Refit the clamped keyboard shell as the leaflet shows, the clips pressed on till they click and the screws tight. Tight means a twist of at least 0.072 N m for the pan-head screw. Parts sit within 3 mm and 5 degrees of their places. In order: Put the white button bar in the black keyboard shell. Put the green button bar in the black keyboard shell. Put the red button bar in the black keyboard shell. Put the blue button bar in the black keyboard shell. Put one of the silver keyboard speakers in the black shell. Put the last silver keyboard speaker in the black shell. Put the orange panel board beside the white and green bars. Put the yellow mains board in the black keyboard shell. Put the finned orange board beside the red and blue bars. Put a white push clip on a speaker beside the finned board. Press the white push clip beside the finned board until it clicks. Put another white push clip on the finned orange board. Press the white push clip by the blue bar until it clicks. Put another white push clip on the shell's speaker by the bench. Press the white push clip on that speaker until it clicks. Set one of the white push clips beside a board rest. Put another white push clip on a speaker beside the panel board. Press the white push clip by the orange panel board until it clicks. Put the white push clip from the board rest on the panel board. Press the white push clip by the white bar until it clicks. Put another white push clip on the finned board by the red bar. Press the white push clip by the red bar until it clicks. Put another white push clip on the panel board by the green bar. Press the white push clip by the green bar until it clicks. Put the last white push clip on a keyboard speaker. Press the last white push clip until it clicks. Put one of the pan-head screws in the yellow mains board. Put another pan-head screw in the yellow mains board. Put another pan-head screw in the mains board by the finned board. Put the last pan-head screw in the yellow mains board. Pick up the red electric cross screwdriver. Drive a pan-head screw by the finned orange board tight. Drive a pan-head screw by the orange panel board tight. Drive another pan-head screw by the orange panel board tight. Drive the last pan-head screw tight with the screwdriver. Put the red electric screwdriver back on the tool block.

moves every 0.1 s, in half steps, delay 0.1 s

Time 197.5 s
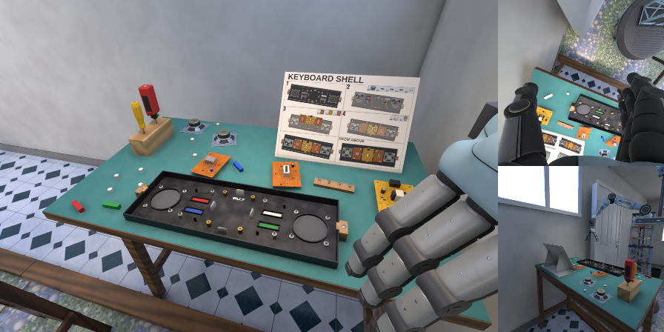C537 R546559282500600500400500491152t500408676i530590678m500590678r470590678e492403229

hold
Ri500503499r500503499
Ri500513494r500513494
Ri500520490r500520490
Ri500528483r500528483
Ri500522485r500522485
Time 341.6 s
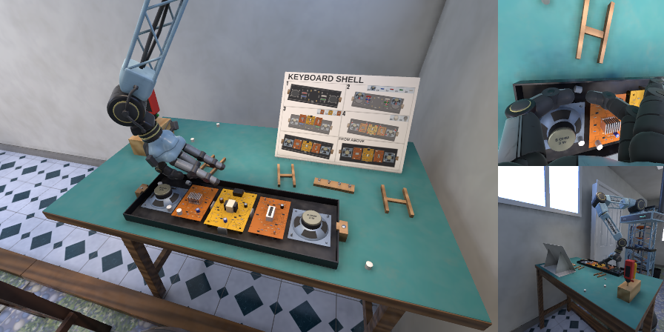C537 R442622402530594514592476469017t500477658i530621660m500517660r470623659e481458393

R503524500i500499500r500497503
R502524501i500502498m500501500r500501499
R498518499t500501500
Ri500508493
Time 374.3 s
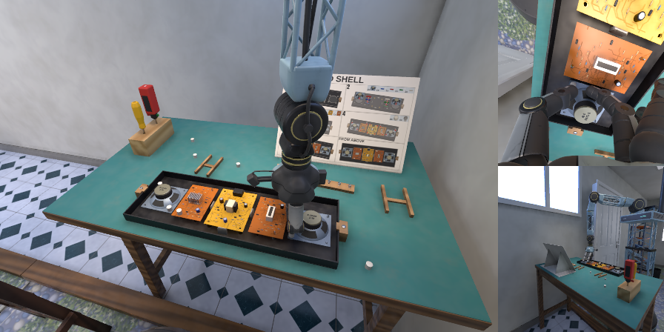C537 R518620353501600498503502600013t500483673i530625657m500519679r470620661e513435353

R501506506t500491505r500503497
R500484510t500489505m500502499r500503497
R493460518t500487504m500504500r500503497
R484440531t500495500m500504500r500503497
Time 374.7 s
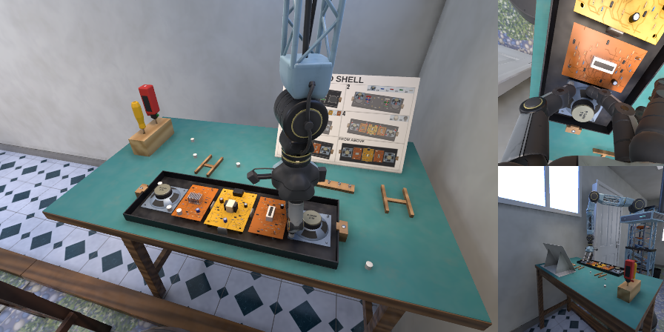C537 R518617354500600499502501600022t500475678i530625657m500520678r470617663e512430352

R470442558t500501498
R459456581r500505496
R456472591t500503498
R455482592t500502499
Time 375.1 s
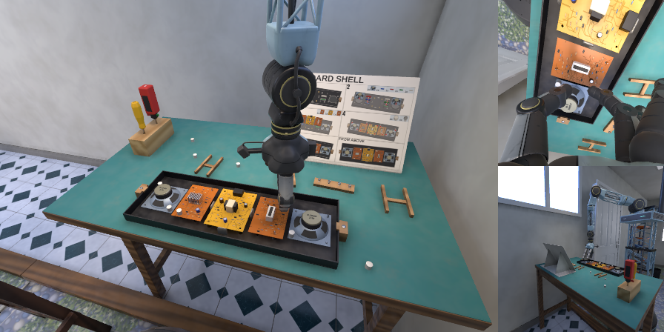C537 R511606368501600500503500600026t500473677i530625657m500523678r470617664e501421364

R453490594r500505496
R452496595r500505496
R452502595
R453504594e426510574
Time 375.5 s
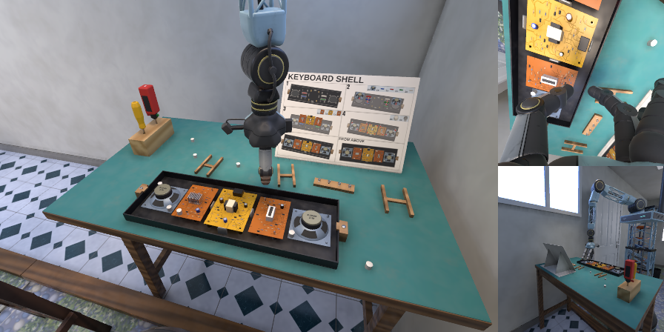C537 R501604388500600500503500600025t500474676i530625657m500523678r470623658e486420382

R453506594e422514573
R452512593r500502498e418520570
R452520593e419530566
R456528588e421538561
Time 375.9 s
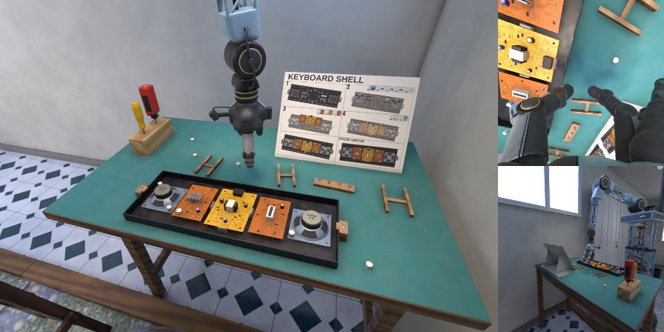C537 R490606409500600500503500600025t500474676i530625657m500523678r470623659e468425397

R460540579e434550552
R468552564r500503497e451560540
R481552539e474558525
R493544515503500500500e498542509
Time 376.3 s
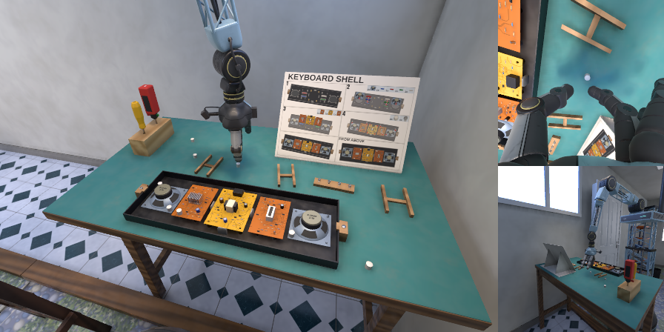C537 R482616425500600499503501600025t500474676i530625657m500523678r470623659e456437407

R499524502
hold
hold
R501500498
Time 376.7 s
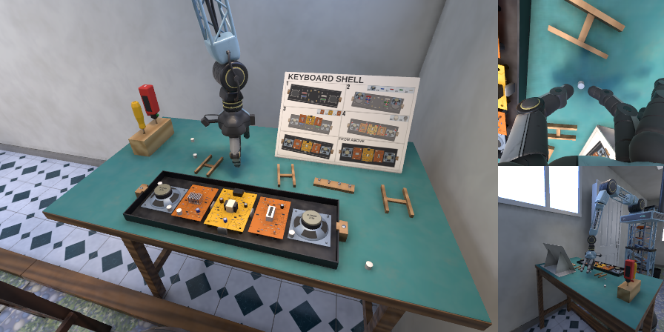C537 R482620425500600500503500600025t500474676i530625657m500523678r470622659e457439407

hold
hold
R500510500
R500520500
